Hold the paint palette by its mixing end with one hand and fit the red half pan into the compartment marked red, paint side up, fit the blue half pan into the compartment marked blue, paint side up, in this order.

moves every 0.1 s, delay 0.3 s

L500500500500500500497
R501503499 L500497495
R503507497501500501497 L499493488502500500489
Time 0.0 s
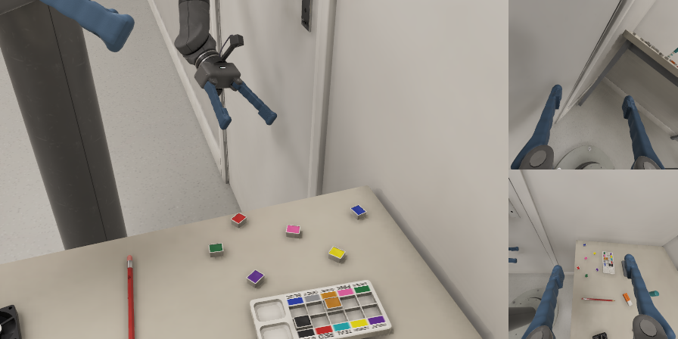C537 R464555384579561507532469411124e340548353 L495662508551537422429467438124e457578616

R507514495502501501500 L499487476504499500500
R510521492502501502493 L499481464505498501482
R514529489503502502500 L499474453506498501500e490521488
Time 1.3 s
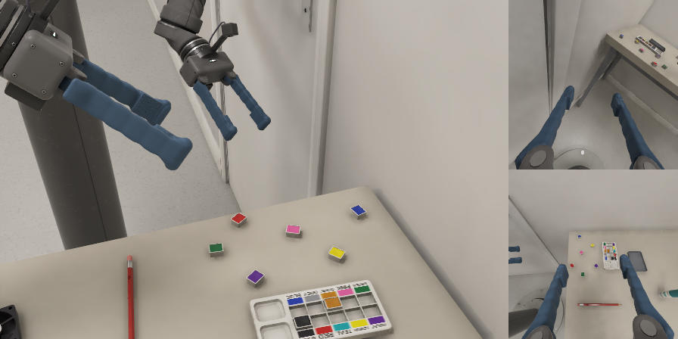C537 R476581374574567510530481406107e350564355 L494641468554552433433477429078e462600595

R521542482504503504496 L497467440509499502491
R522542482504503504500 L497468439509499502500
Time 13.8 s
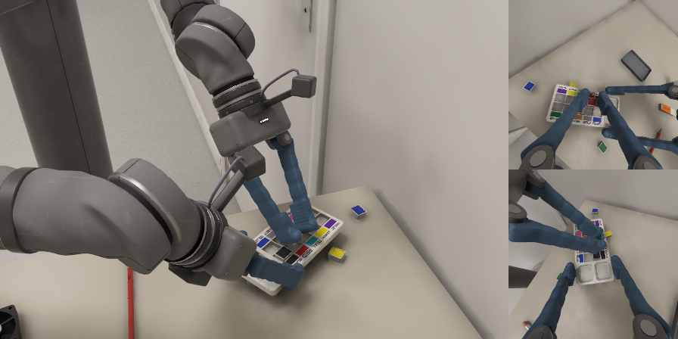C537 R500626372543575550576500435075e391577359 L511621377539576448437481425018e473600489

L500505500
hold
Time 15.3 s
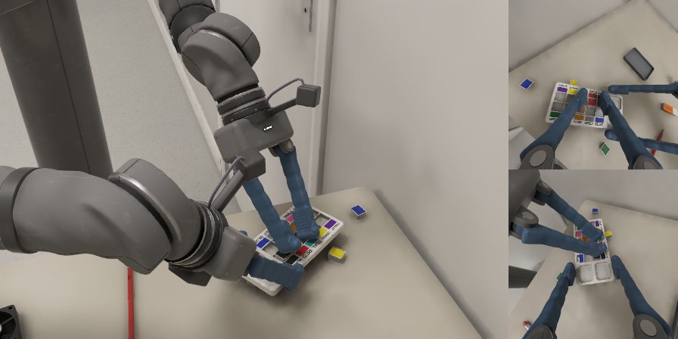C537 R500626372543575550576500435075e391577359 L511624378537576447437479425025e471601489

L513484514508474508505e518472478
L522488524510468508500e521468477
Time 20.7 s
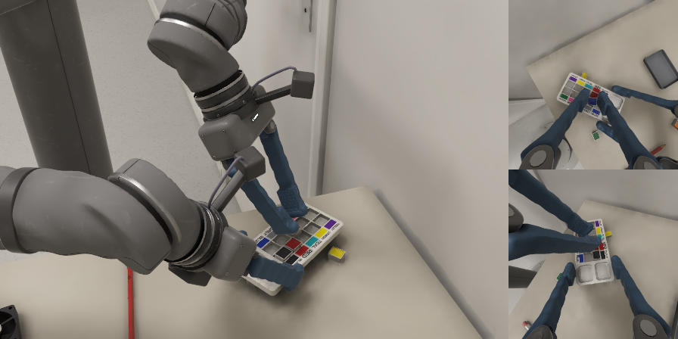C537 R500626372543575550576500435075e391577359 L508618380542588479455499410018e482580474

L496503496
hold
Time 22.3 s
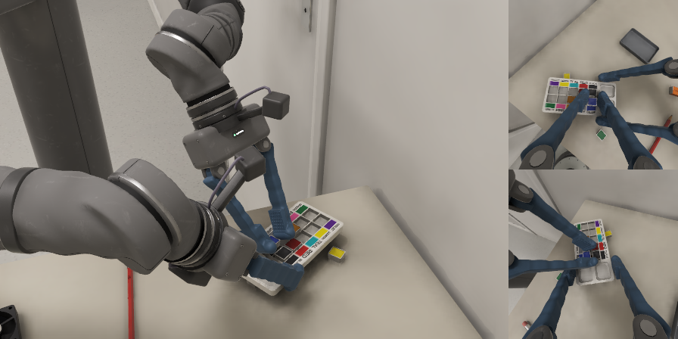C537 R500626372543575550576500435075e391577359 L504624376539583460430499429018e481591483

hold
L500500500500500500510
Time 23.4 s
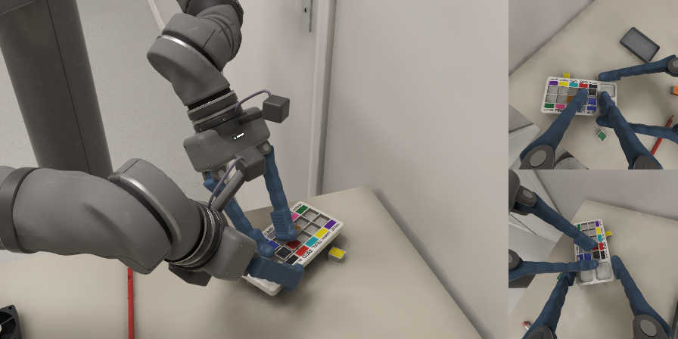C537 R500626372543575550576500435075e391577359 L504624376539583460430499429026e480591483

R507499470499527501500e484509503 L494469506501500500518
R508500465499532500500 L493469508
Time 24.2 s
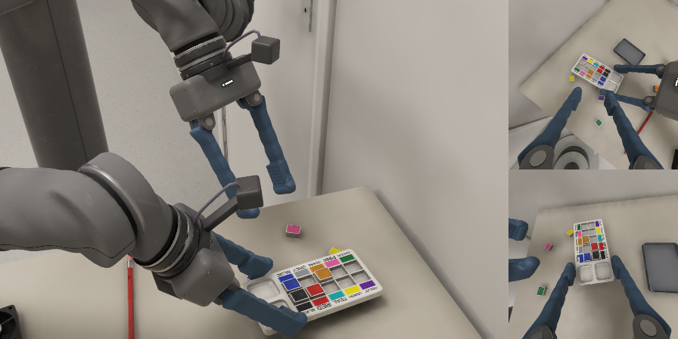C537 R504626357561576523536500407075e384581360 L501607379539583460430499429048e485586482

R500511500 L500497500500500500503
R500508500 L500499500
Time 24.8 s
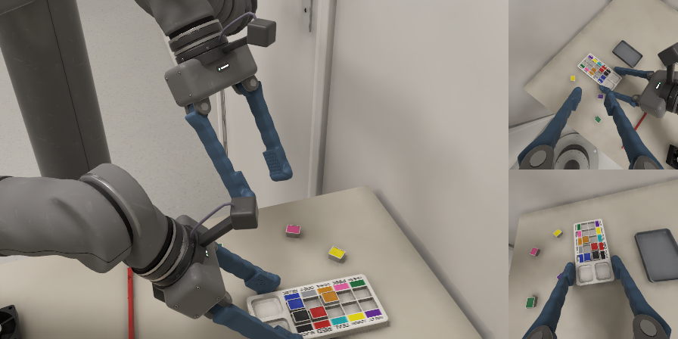C537 R504631355564575516524499403075e381585363 L500604380539583460430499429049e486584481

hold
hold
R500500500500500500510
R500500500500500500509
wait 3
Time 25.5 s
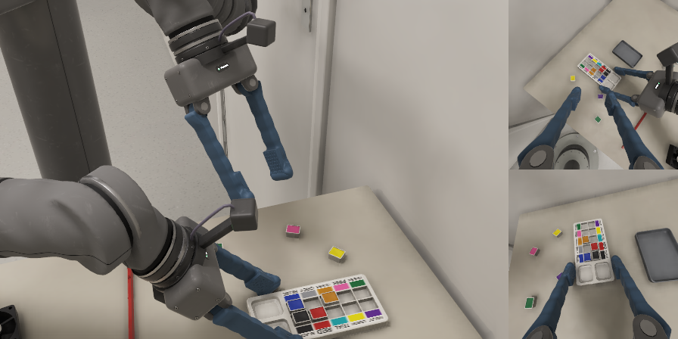C537 R504632355564575516524499403075e381585363 L500604380539583460430499429051e486584481

hold
R500496500
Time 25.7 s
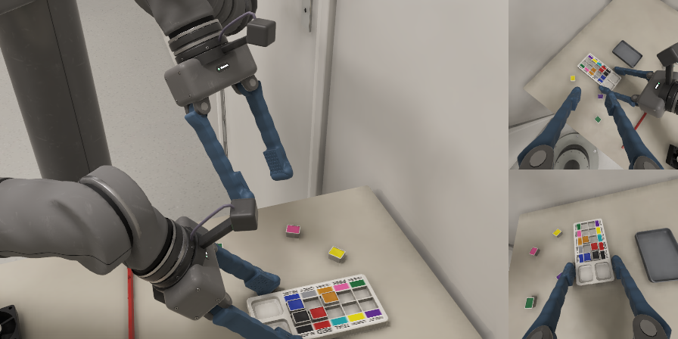C537 R504632355564575516524499403083e381585363 L500604380539583460430499429051e487584481

R500490500
R497480499500500500504
R492470498
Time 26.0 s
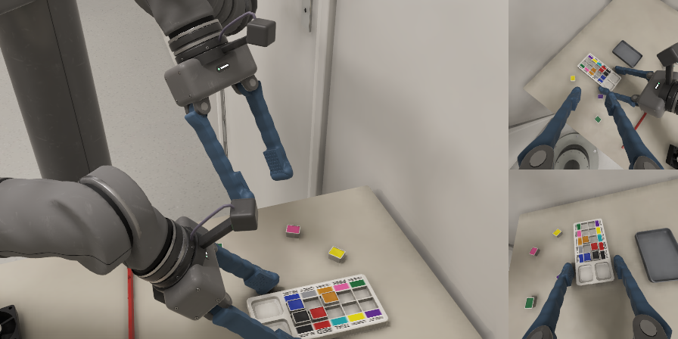C537 R504632355564575516524499403084e381585363 L500604380539583460430499429051e487584481

R486462496500500500510
R480459494
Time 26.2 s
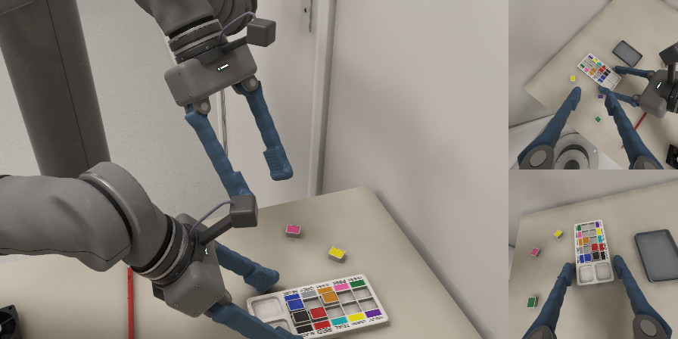C537 R504630355564575516524499403084e381585363 L500604380539583460430499429051e486584481

R477461494500500500505
R478466495
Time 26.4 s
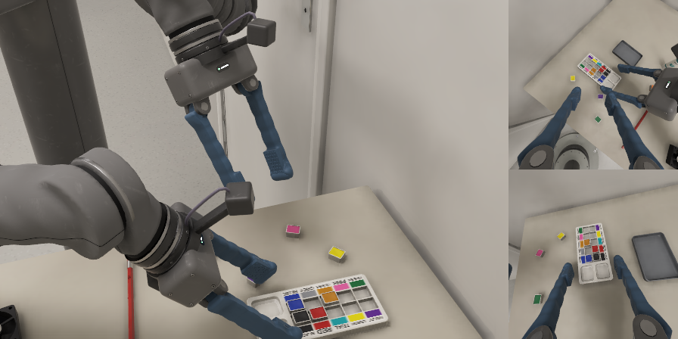C537 R503625355564575515524499403085e380583361 L500604380539583460430499429051e486584481

R482474496
R488481497
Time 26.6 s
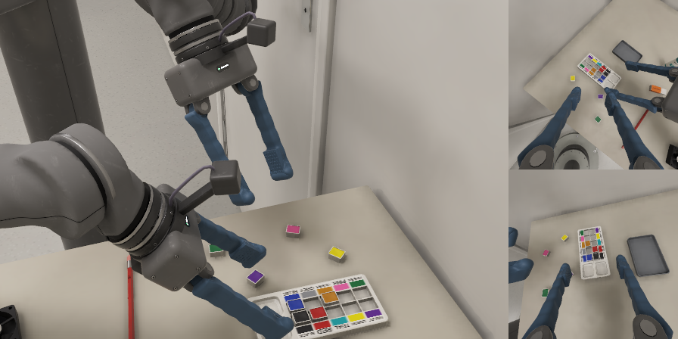C537 R500618354564575515524499403097e377580359 L500604380539583460430499429051e486584481

R492488498
hold
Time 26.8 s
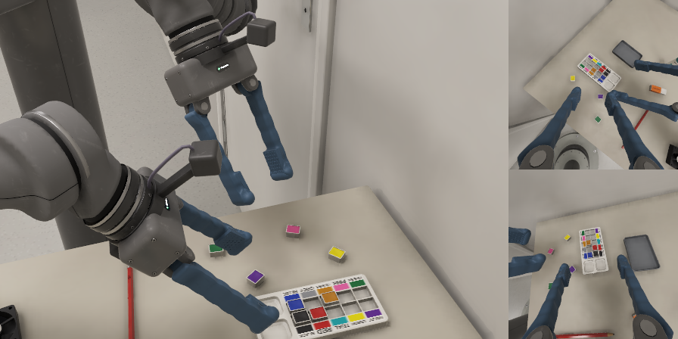C537 R496612353564575515524499403097e373576357 L500604380539583460430499429051e486584481

R498498499501499500503
hold
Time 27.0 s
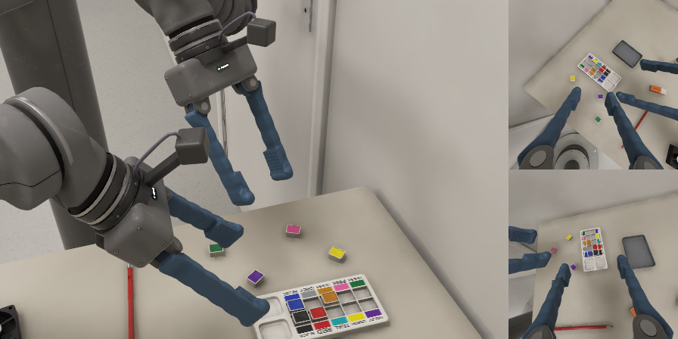C537 R494609352564575515524499403097e371574356 L500604380539583460430499429051e486584481

R500500500
R500500501500500500500
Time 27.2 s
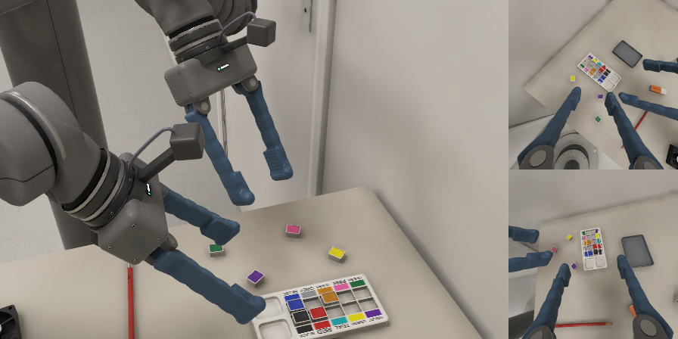C537 R493608352564575515524499403097e370573355 L500604380539583460430499429051e486584481

R500500500500500500503
R500500500
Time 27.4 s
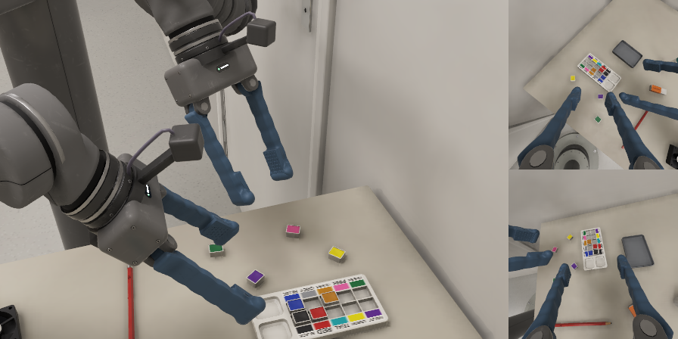C537 R493608352564575516525500403097e370573355 L500604380539583460430499429051e486584481

hold
hold
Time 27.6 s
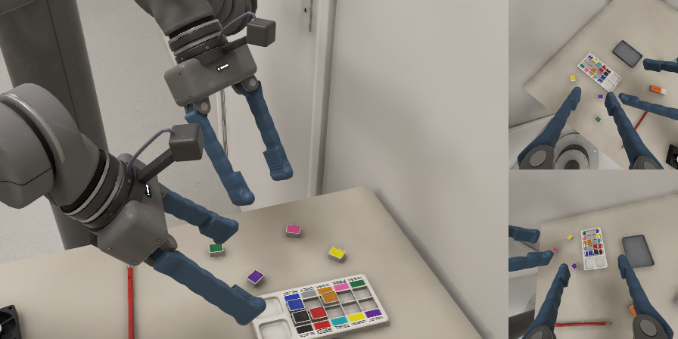C537 R493608352564575516525500403100e370573355 L500604380539583460430499429051e486584481

hold
hold
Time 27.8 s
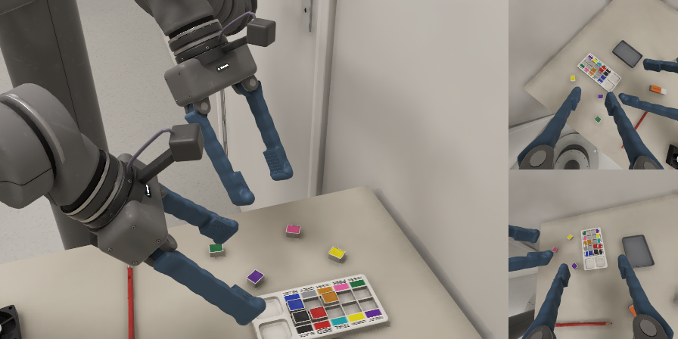C537 R493608352564575516525500403100e370573355 L500604380539583460430499429051e486584481

hold
hold
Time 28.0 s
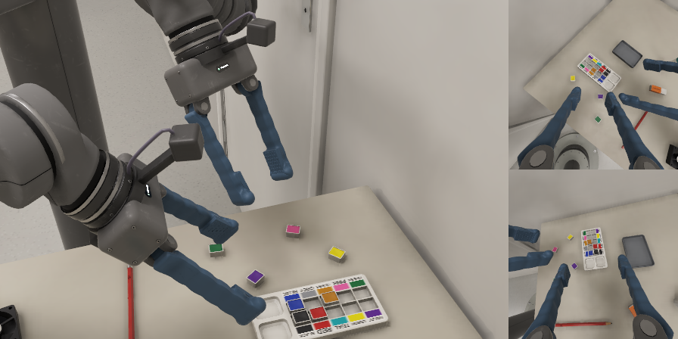C537 R493608352564575516525500403100e370573355 L500604380539583460430499429051e486584481

hold
hold
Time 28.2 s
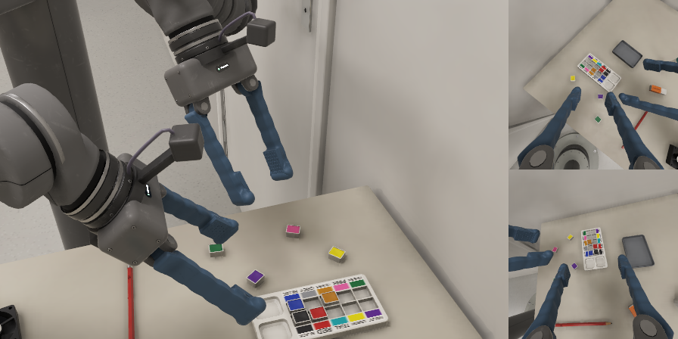C537 R493608352564575516525500403100e370573355 L500604380539583460430499429051e486584481

hold
hold
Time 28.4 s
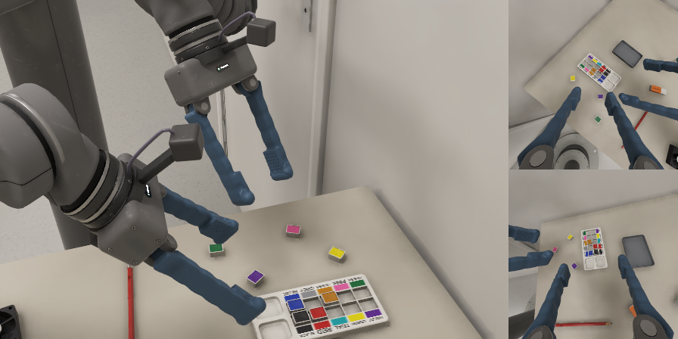C537 R493608352564575516525500403100e370573355 L500604380539583460430499429051e486584481

done
